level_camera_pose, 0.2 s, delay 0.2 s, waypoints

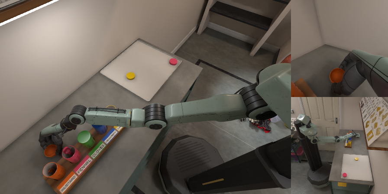R -438 798 212, -19 80 -56, -95 0 32, 35, tips 20 18 149, 19 92 150, 8 52 82, -14 49 73. Base. Camera 822, 3 83 56, 100 -4 0
R391700303481580444405500532035t500500500i500500500m500500500r500500500 B500500500

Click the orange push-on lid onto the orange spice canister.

R391696303481581444405500532021t501514498i502487498m500500495r500502496
